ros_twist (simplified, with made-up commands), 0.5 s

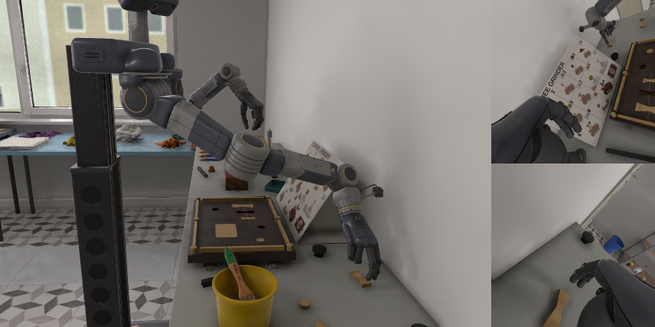R 638 -351 47, 0 1 -100, 17 -98 -1, 76, tips 15 1 124, 24 92 126, 6 92 125, -10 40 67, -21 39 60. L 406 265 311, 1 0 -100, -77 64 -1, 21, tips 15 -29 124, 24 -65 126, 7 -65 126, -10 -40 66, -21 -39 60. Base. Camera 242 -1188 555, 10 96 -26, 100 -9 2

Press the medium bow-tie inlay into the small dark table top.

right_twist: {linear: {x: 0.006, y: -0.002, z: -0.048}, angular: {x: -0.01, y: -0.01, z: -0.04}}
right_gripper: {position: 0.069}
right_thumb: {thumb_x: 0.000, thumb_y: 0.012, thumb_z: 0.002}
right_index: {index_x: 0.000, index_y: -0.007, index_z: 0.000}
right_middle: {middle_x: -0.001, middle_y: -0.008, middle_z: 0.001}
right_ring: {ring_x: 0.000, ring_y: 0.000, ring_z: 0.000}
right_little: {little_x: 0.000, little_y: 0.000, little_z: 0.000}
left_twist: {linear: {x: 0.000, y: 0.000, z: 0.000}, angular: {x: 0.00, y: 0.00, z: 0.00}}
left_gripper: {position: 0.021}
left_thumb: {thumb_x: 0.000, thumb_y: 0.000, thumb_z: 0.000}
left_index: {index_x: 0.000, index_y: 0.000, index_z: 0.000}
left_middle: {middle_x: 0.000, middle_y: 0.000, middle_z: 0.000}
left_ring: {ring_x: 0.000, ring_y: 0.000, ring_z: 0.000}
left_little: {little_x: 0.000, little_y: 0.000, little_z: 0.000}
cmd_vel: {linear: {x: 0.000, y: 0.000}, angular: {z: 0.000}}
